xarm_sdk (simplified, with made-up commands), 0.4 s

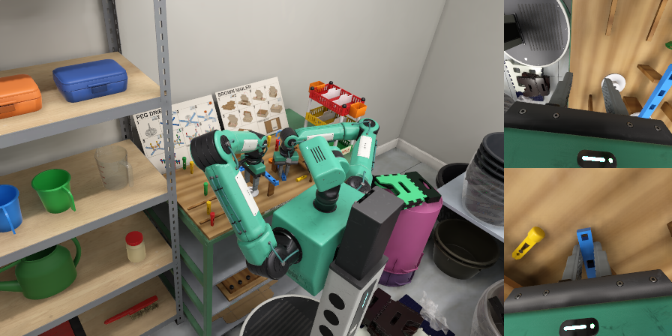R 457 -299 35, 1 0 -100, 58 81 1, 18. L 403 -13 162, 1 -2 -100, 98 -19 2, 46. Base. Camera -418 921 1166, 53 -60 -60, -71 -70 7
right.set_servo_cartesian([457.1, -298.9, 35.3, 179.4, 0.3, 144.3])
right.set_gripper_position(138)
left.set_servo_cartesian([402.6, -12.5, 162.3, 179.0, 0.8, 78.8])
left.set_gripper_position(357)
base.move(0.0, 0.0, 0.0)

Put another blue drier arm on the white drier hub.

right.set_servo_cartesian([457.2, -298.2, 97.1, 179.4, 0.4, 144.3])
right.set_gripper_position(0)
left.set_servo_cartesian([402.7, -12.4, 162.2, 179.0, 0.8, 78.8])
base.move(0.0, -0.1, 0.0)
